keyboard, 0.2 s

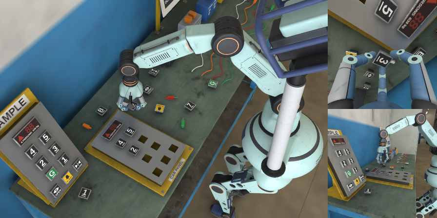R -101 1170 858, -1 100 1, -88 -1 48, 37, tips 0 -24 146, 25 14 146, -24 14 147. Base. Camera 1263, 2 81 58, 100 -2 0

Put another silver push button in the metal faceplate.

> d17 f4 s49 e1 x15
